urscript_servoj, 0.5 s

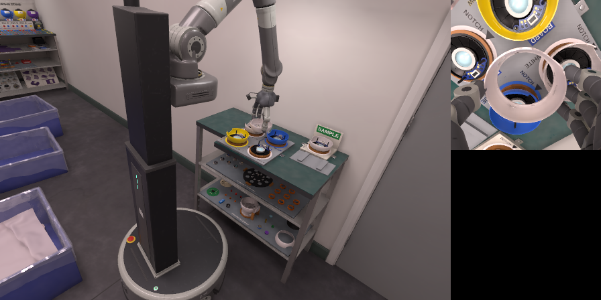R joints -5 45 -9 119 18 20 -86, 508 -18 121, 1 1 -100, 53 85 1, 111, tips 0 -68 176, 30 60 178, 0 66 178, -30 59 178. Torso joints 929. Base. Camera -406 -824 674, 55 65 -53, 79 -60 9
servoj([-0.0949, 0.7807, -0.1562, 2.0829, 0.3155, 0.3481, -1.5000])
rq_move(70)
set_thumb([0.000, -0.068, 0.176])
set_index([0.030, 0.060, 0.178])
set_middle([0.000, 0.066, 0.178])
set_ring([-0.030, 0.059, 0.178])
set_torso([0.929])
set_base([0.000, 0.000, 0.0000])

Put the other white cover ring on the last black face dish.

servoj([0.1732, 0.7750, -0.1013, 2.2380, 0.4347, 0.1669, -1.4662])
rq_move(95)
set_thumb([0.000, -0.063, 0.176])
set_index([0.030, 0.057, 0.178])
set_middle([0.000, 0.062, 0.179])
set_ring([-0.030, 0.056, 0.178])
set_base([0.000, 0.000, 0.0003])
